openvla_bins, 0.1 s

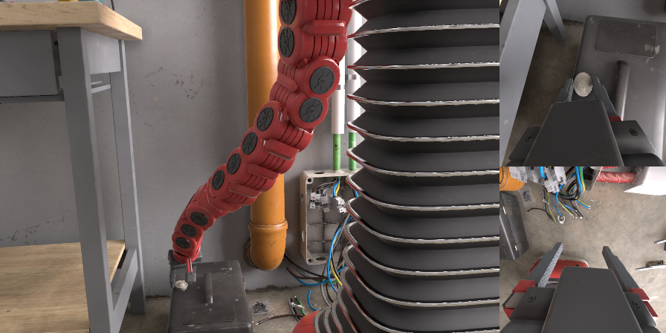R 391 -16 1412, 3 98 21, 99 -5 9, 80. L -190 318 1345, -18 69 70, 93 -10 34, 37. Camera 789, -3 -98 -21

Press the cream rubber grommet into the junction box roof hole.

128 128 128 128 128 128 255 127 121 127 128 128 128 102
